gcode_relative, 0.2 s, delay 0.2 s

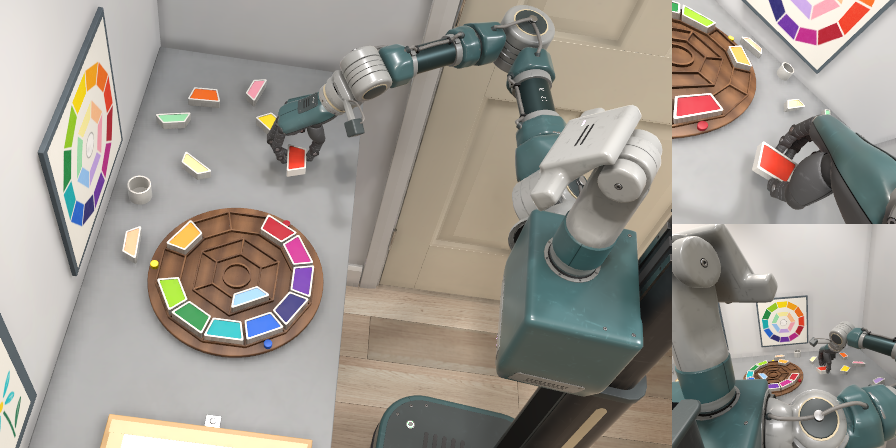R 494 -273 72, -1 0 -100, 98 21 -1, 30, tips 15 23 124, 24 68 125, 6 68 125, -10 42 56, -22 42 51. Base. Camera 359 693 1181, 2 -60 -80, -98 -19 11

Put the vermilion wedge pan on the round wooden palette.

G91 G1 X9.7 Y26.8 Z0.3 A-0.1 B0.0 C-19.4 S14.8
